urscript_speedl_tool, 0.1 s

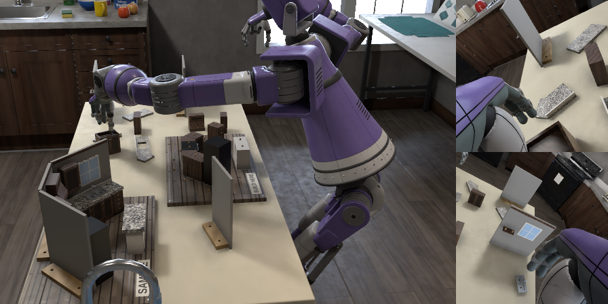R 114 544 2042, 0 100 0, -98 0 20, 63, tips 15 7 124, 23 86 125, 6 85 125, -10 40 66. L -406 726 1670, 0 100 0, 54 0 -84, 67, tips 15 -6 125, 24 -88 125, 7 -88 125, -10 -40 66. Base. Camera 831, 0 44 90, 100 -1 0

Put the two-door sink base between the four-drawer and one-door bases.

speedl(in_tool([0.000, 0.000, 0.000, 0.00, 0.00, 0.00]), a=5) # right
rq_move(86) # right
set_thumb([0.000, 0.000, 0.000]) # right
set_index([0.000, 0.000, 0.000]) # right
set_middle([0.000, 0.000, 0.000]) # right
set_ring([0.000, 0.000, 0.000]) # right
speedl(in_tool([-0.001, 0.003, 0.032, 0.00, 0.00, 0.00]), a=5) # left
rq_move(76) # left
set_thumb([0.000, 0.000, 0.000]) # left
set_index([0.000, 0.000, 0.000]) # left
set_middle([0.000, 0.000, 0.000]) # left
set_ring([0.000, 0.000, 0.000]) # left
set_base([0.000, 0.000, 0.00])
